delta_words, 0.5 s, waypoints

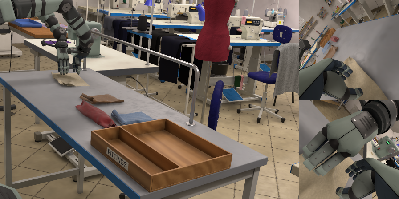R -331 487 1945, 0 100 0, -44 0 90, 39, tips 13 14 104, 18 65 106, 3 65 105, -11 65 102. L -406 486 1908, 0 100 -1, -44 1 90, 40, tips 13 -13 105, 18 -66 106, 3 -66 105, -10 -66 102. Base. Camera 1354, 3 30 95, 100 -9 0

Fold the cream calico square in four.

R right 1 down 34 close 1t500500500i500500500m500500500r500500500 L left 1 down 34 close 1t500500500i500499500m500500500r500500500 B500500500
